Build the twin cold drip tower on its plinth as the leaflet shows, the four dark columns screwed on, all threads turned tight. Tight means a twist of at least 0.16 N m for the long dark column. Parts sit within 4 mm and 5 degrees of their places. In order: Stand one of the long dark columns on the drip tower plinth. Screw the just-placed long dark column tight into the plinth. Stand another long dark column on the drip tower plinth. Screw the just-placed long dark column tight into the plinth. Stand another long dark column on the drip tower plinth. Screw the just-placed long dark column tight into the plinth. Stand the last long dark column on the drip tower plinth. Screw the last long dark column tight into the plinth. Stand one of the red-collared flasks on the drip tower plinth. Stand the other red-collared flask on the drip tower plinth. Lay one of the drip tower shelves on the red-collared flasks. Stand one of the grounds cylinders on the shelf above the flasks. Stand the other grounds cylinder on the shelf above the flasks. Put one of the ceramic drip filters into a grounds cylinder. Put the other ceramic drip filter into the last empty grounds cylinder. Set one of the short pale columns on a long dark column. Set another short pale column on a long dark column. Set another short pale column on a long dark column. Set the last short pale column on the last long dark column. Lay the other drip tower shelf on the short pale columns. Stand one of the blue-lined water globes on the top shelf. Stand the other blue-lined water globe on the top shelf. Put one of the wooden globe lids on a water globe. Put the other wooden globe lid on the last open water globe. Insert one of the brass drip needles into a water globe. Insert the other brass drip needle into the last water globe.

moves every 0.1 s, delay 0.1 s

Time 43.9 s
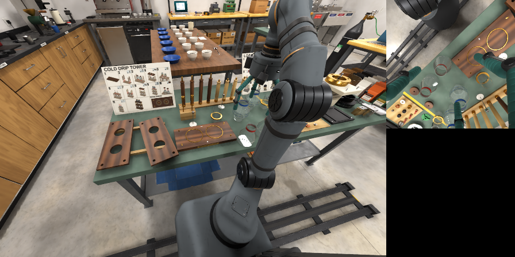C546 R559584364499600500403499478128e557543315

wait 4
R500501500e500495496
Re500492494
Re500491494
Re500491494
Re500490494
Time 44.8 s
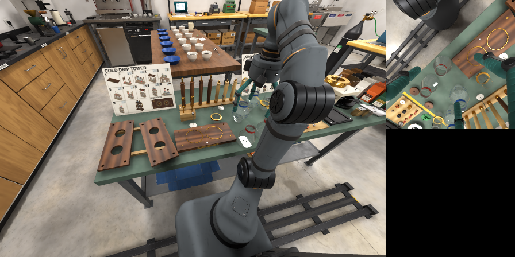C546 R559587363499600500403499478128e557543312

Re500489494
Re500488493
Re500487493
Re499486493
Re499485493
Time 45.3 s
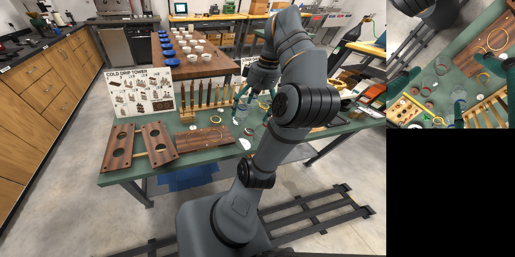C546 R560593363499600500402499478128e557543310

Re500483493
R500500501e500482493
Re499482494
Re499482494
Re500481494
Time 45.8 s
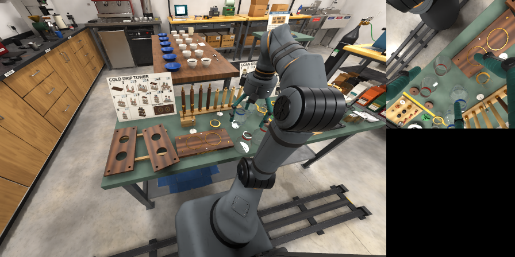C546 R560603364499600500403499478128e557542306

Re500480495
Re500480495
Re500480496
Re500480497
Re499480498
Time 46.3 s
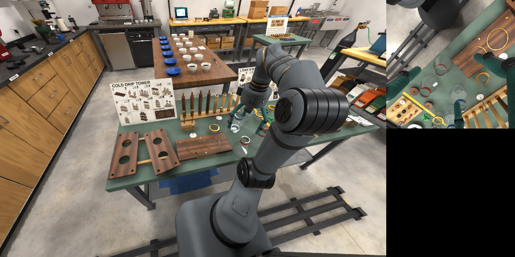C546 R560614364499600499402499478128e557542305

Re499480498
Re500480499
R499500500e500480499
Re500480500
Re500480502
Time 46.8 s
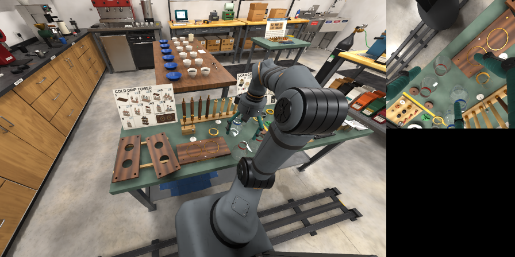C546 R559625364500600500402499478128e556542306

Re500480502
Re500480503
Re501480504
R500499500501500501500e500480504
Re500480505
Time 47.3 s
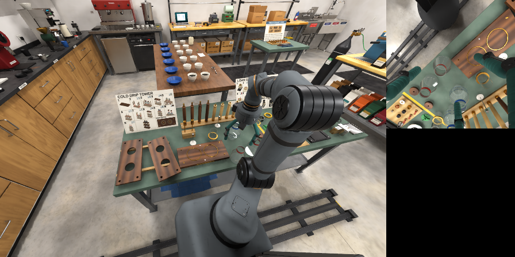C546 R559635364500600499402499478128e557543308

Re500480506
Re500480508
Re500480509
Re501480510
R500499499e501480510
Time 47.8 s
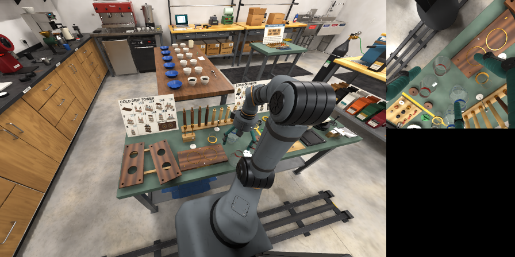C546 R560647364499600500402499478128e557542314

Re501481511
Re501482512
Re501482513
R500499500e501482514
Re501483515
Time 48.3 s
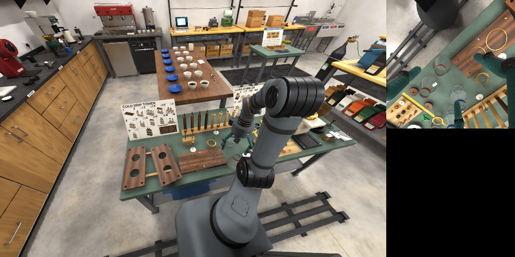C546 R560659364499600500402499478128e557543321

Re501485515
R499499500e501487513
Re500489511
Re500491510
Re501492509
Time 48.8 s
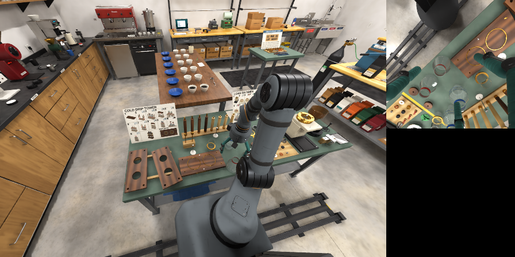C546 R559668364499600500402499478128e558546329

Re501493508
Re501494507
Re501495507
R500499500
Re500496504
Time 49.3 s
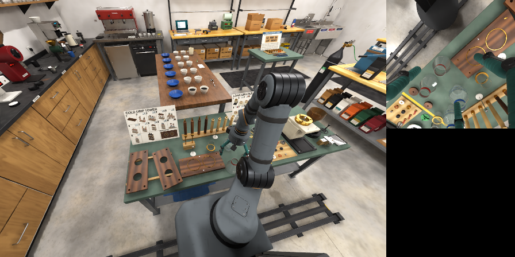C546 R559672364499600500402499478128e558548333

hold
R500499500
hold
hold
hold
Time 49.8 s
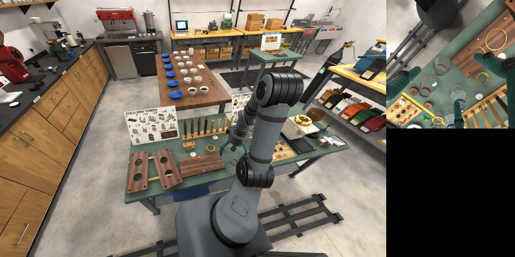C546 R559673364499600500402499478128e558548334

R498488502501501500460
R494478506501503500460
R483478517501504501460
R472485529502505501460
R464493537502506501460
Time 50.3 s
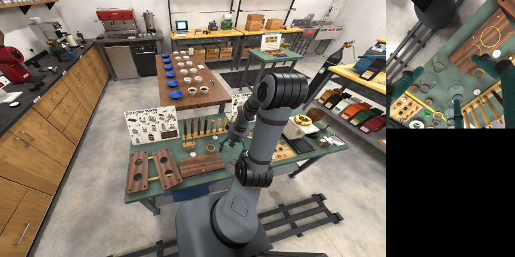C546 R554665369498600503402499482110e553546331

R461498539502506502460
R461499539502506502460
R462498539503506501468
R461498540504506501500
R461499540504506502500
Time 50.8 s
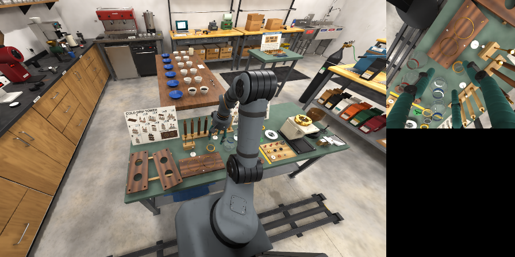C546 R533664390497600506400497494065e540551344

R461499540503506502500
R462499540503506502500
R462499540504505501500
R461499540504505501500
R461498540504506502500
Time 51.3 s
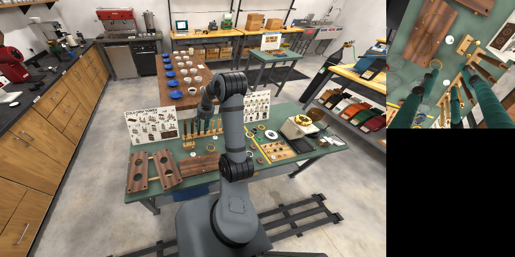C546 R512664412495599511400495505056e526559357

R462499540504506502500
R462499540504506501500
R462500541504506501500
R465506538504506502500
R470513533503505502500
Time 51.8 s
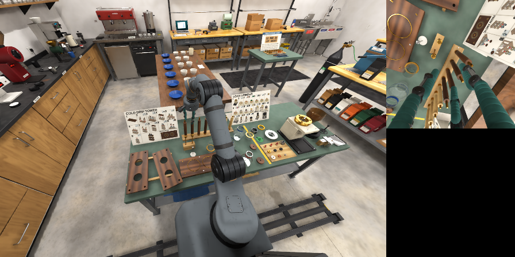C546 R492663431495599516401492515056e514571367

R482518523503504501500
R492519514503503501500
R499511507
R501504502
hold
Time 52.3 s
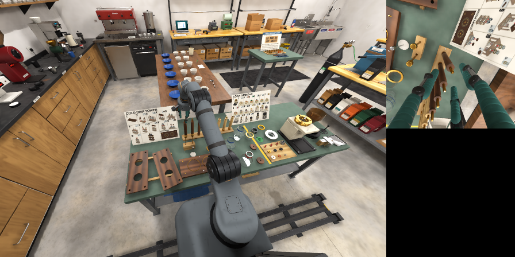C546 R483671442494598519403490522056e507584374

hold
R499510500
R499522500
R499529502
R499532504
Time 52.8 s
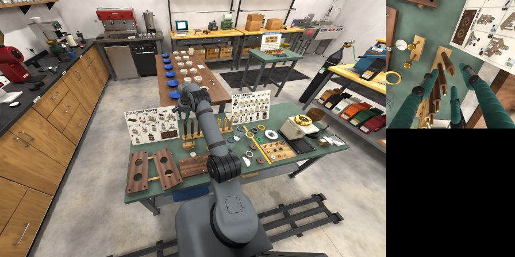C546 R483678442494598520403490522056e507587375

R498532506
R498531506
R498527506
R499520505
R499510503
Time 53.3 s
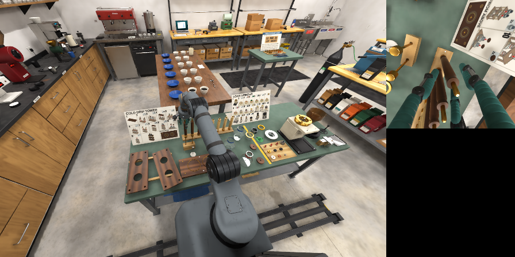C546 R482693444494598519403490522056e505598379

R500503501
hold
hold
R499500500500500500460
R500500500500500500460
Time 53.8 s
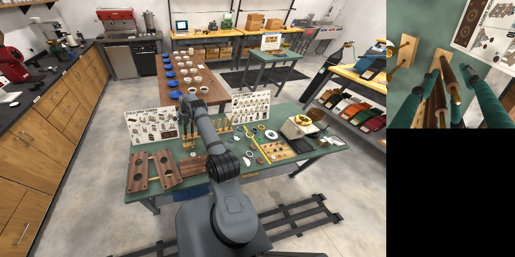C546 R482696445494598520403490522056e505601379

R500500500500500500460
R500499500500500500463
hold
R500500500
hold
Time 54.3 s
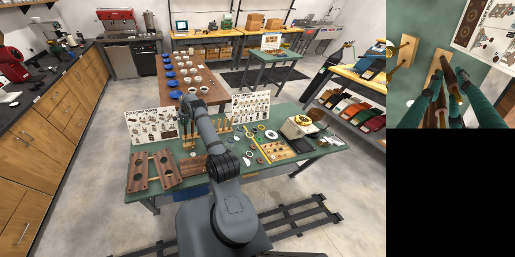C546 R482696445494598520403490522029e505601379

hold
hold
hold
hold
R500491501
R500481500
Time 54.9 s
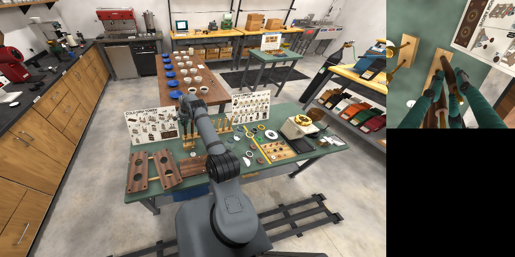C546 R482695445494598519403490522028e505600379

R498472498
R496469492
R491475477
R485484461
R482489453
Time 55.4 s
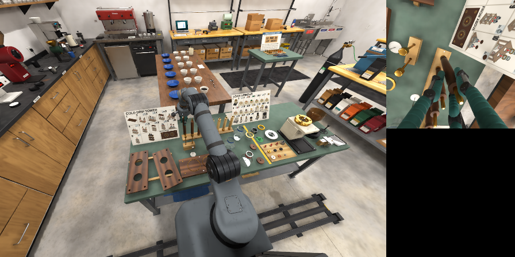C546 R479682438494598520403489522028e503583372

R484491451499500499500
R487494451
R492495450e498474475
R497496449
R503496449
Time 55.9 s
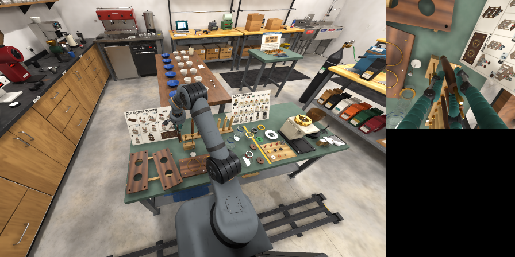C546 R472678415494598521403490522028e501569360

R507498449
R509499450
R510503454
R509508460
R506514475
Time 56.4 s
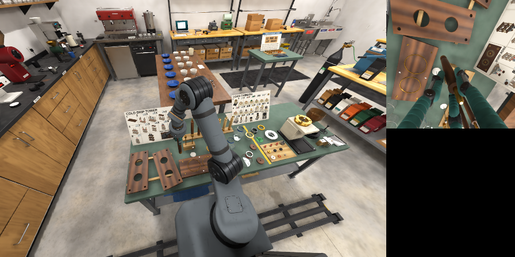C546 R476678386494598521403490522028e502557345

R503518489
R501513496
R500504499499500500500
hold
hold
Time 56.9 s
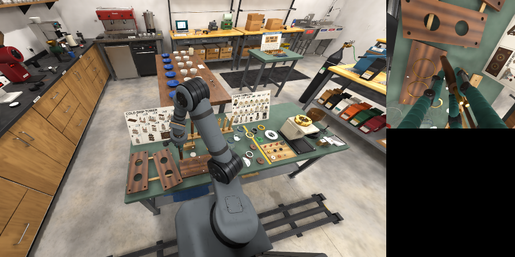C546 R477684381495598520403491522028e499559346

R503506498501500500500
R506512495
R506513494
R504511496500500501500
R501510498
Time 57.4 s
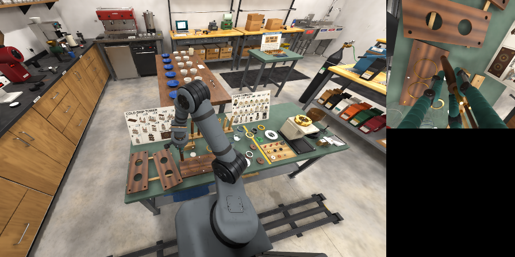C546 R479688380495598521403491522028e501563347

R500509499
R500508500
R500508499
R500505500
hold
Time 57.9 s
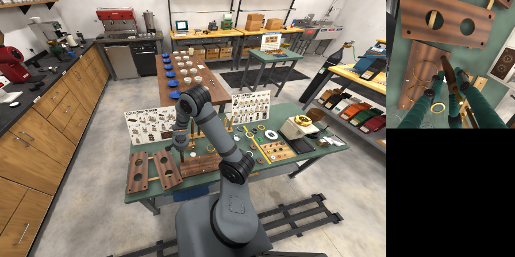C546 R479692380494598521403490522028e502566348

R500503498
hold
R500503498499500500513
hold
hold
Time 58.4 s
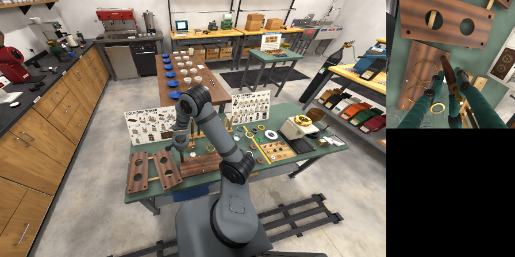C546 R479693379494598521403490522031e501567348

hold
hold
hold
R500500501
R501500503498500499500
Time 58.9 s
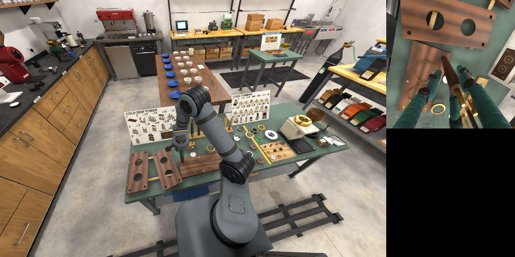C546 R479693379494598521403490522041e501567348

R501500503495500498500
R499500501495500498500
R498500501495500497500
R501499501495500497500
R502499501495500498500
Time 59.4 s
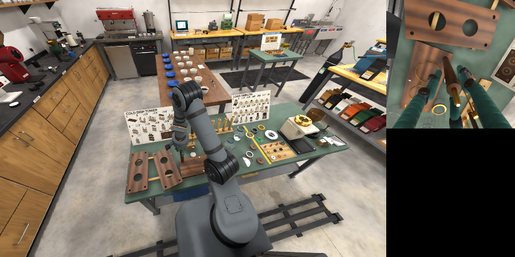C546 R480693380498599512403495522041e494565354

R502499503495500499500
R501500503493500498500
R499500501493500498500
hold
hold
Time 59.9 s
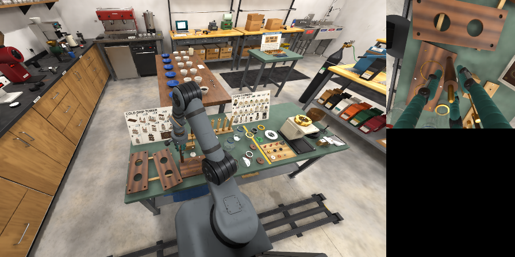C546 R479693380501600501403500523041e495567356

hold
hold
R500500500500495500496
R500500500500487500500
R500500500500472500500
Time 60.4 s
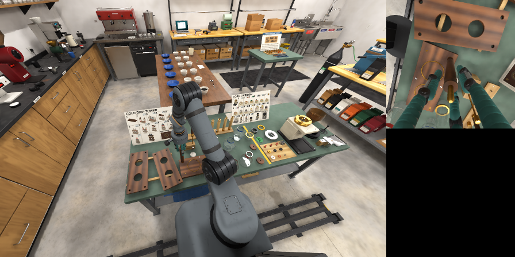C546 R479693380500600501401500517038e495567356

R500500500500456500500
R500500500500449500500
R500500501500448500500
R500500500500447499500
R500500500500448499500
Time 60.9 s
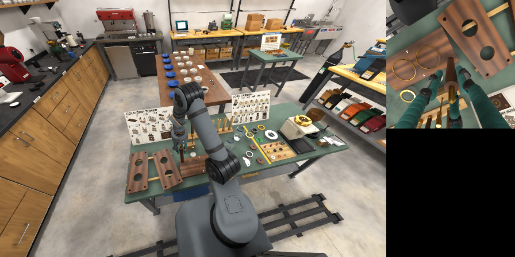C546 R479693380500600501417500444037e497567356

R500500500500448500500
R500500500499448500500
R500500500500447500500
R500500500500448500500
R500500500500448500500
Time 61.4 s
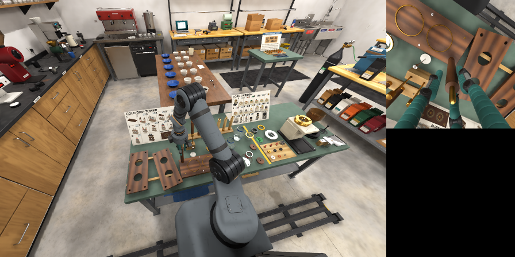C546 R479693380499600500512501401037e499568356

R500500500500447500500
R500500500500447500500
R500500500500448500500
R500500500500448499500
R500500500500448499500
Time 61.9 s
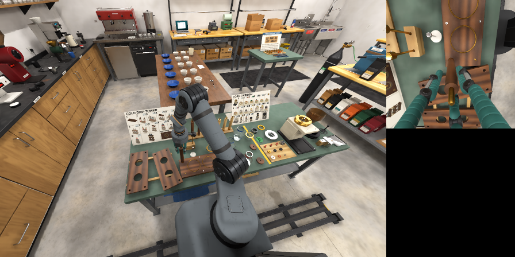C546 R479693380499600499590500456037e500569356

R500500500500447500500
R500500500500451500500
R500500500500470500500
hold
R500500500500499500500
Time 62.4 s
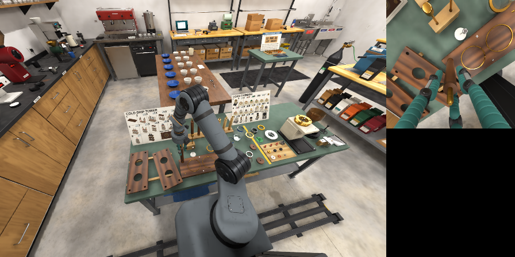C546 R479693380500600499595500531037e501570356

hold
R500500500500501500477
R500500500500505500500
R500500500500512500500
R500500500500529501500
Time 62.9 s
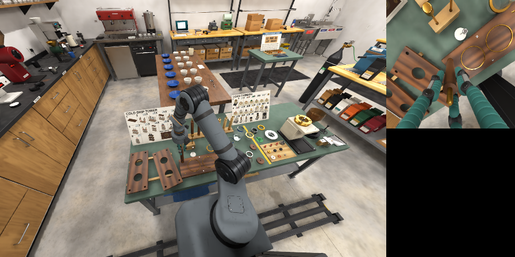C546 R479693380500600499597500523027e501570356

R500500501501545501500
R501500502500553500500
R501500502500555500500
R501500502500555500500
R501500502500554500500
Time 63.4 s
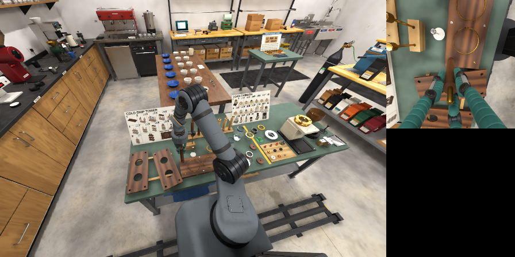C546 R479693380499600500575500434024e500569356

R501500502500554500500
R501500502500555500500
R501500502500555500500
R502500502500554501500
R502500502500554501500
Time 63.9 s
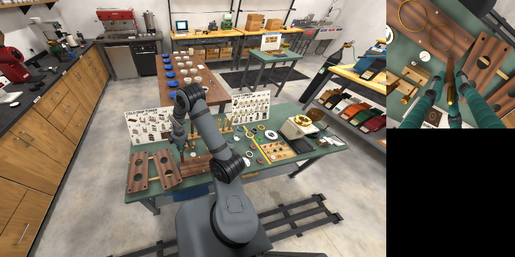C546 R479693380500600500483500401024e498568356

R502500502500555500500
R502500502500554500500
R502500502500554500500
R502500502500554500500
R502500502500554500500
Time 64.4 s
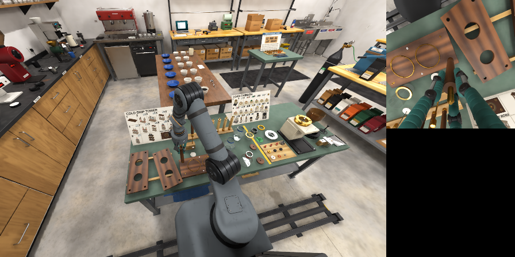C546 R479693380500600500407500463024e496567357

R502500502500554500500
R502500502500555500500
R502500501500555500500
R502500501501555500500
R502500501500555500500
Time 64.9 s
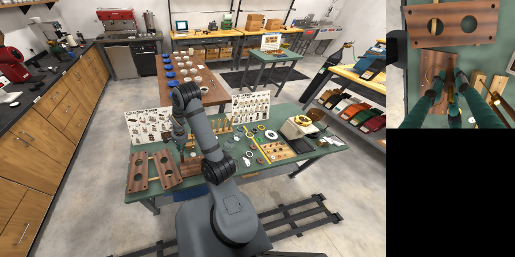C546 R479693380500600500421500561024e494567357

R502500501500554500500
R502500501500554499500
R502500501500554499500
R502500501500555500500
R502500501500555500500
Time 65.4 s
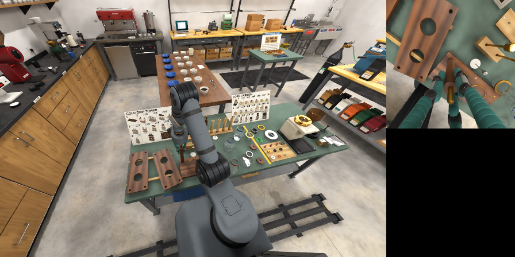C546 R479693380500600500511500599024e492567357

R501500501500554500500
R501500501500550500500
R502500501500531500500
R502500501500511500500
hold
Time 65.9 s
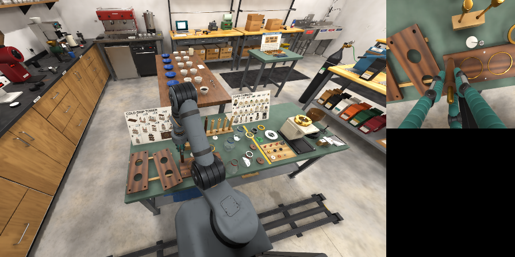C546 R479693380500600500572501570024e491567356

hold
R501500501500495499513
R501500501500487499500
R501500501500471500500
R501500501500455500500
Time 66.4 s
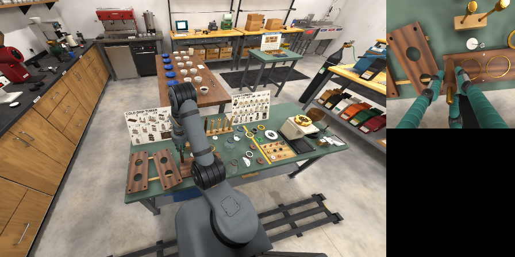C546 R479693380500600500554500584038e491567356

R500500500500449500500
R500500500500448500500
R500500500500448500500
R500500500500447500500
R500500500500448500500
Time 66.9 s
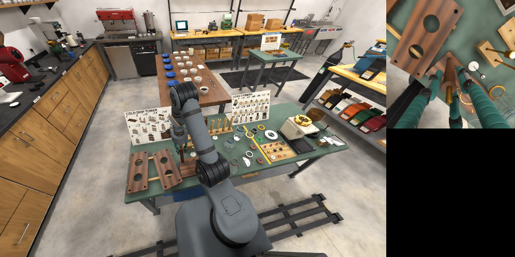C546 R479693380501600500459500591038e493567357

R500500500500448500500
R500500500500448500500
R500500500500448500500
R500500500499448500500
R500500500499448500500
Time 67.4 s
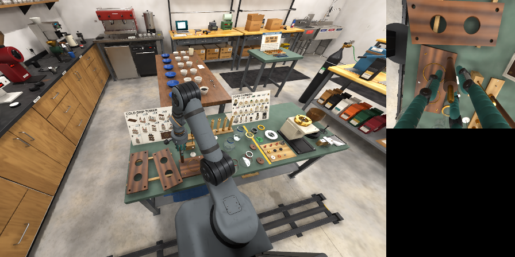C546 R479693380500600501401500515038e494567357

R500500500500448500500
R500500500500448500500
R500500500500448500500
R500500500500448500500
R500500500500448500500
